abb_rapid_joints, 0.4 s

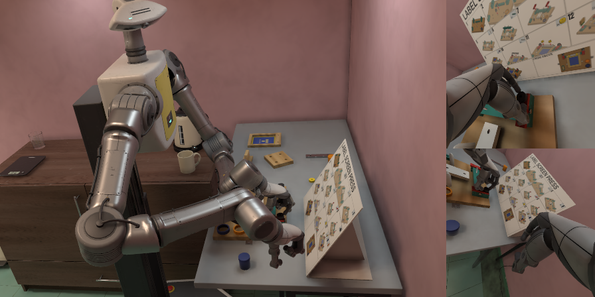R joints -9 70 -7 121 75 -52 -18, 464 -441 152, 0 0 -100, 74 67 0, 17, tips 16 27 122, 17 75 123, 7 47 80, -11 43 71. L joints 30 -5 -71 86 -11 -106 99, 475 -128 61, 0 0 -100, -91 -41 0, 17, tips 16 -27 122, 17 -74 123, 7 -47 80, -11 -43 71. Torso joints 909. Base. Camera 399 -1259 922, -7 89 -45, 99 3 -11
T_ROB_R: MoveAbsJ [-9.3,69.6,-6.6,121.0,74.8,-51.5,-17.7], vmax, fine, tool0;
T_ROB_R: g_MoveTo 17.2;
T_ROB_R: Set_thumb [15.9,27.4,121.8];
T_ROB_R: Set_index [17.3,74.6,123.2];
T_ROB_R: Set_middle [6.9,46.9,79.9];
T_ROB_R: Set_ring [-10.7,43.4,71.2];
T_ROB_L: MoveAbsJ [29.7,-5.3,-71.1,86.3,-11.3,-106.2,98.8], vmax, fine, tool0;
T_ROB_L: g_MoveTo 17.0;
T_ROB_L: Set_thumb [15.9,-27.1,121.8];
T_ROB_L: Set_index [17.4,-73.8,123.1];
T_ROB_L: Set_middle [7.1,-46.8,80.4];
T_ROB_L: Set_ring [-10.6,-43.3,70.8];
Set_torso [909.2];
Set_base [0.0,0.0,0.0];

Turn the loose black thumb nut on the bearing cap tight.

T_ROB_R: MoveAbsJ [-9.3,69.6,-6.6,121.0,74.9,-51.5,-17.8], vmax, fine, tool0;
T_ROB_R: Set_thumb [16.5,28.0,121.8];
T_ROB_R: Set_index [16.9,74.6,123.2];
T_ROB_R: Set_middle [6.9,46.9,80.0];
T_ROB_R: Set_ring [-10.7,43.4,70.8];
T_ROB_L: MoveAbsJ [29.7,-5.4,-71.1,86.3,-11.3,-106.2,98.7], vmax, fine, tool0;
T_ROB_L: g_MoveTo 9.2;
T_ROB_L: Set_thumb [16.5,-33.7,121.6];
T_ROB_L: Set_index [18.0,-67.7,122.4];
T_ROB_L: Set_middle [7.1,-46.9,80.1];
T_ROB_L: Set_ring [-10.6,-43.2,70.2];
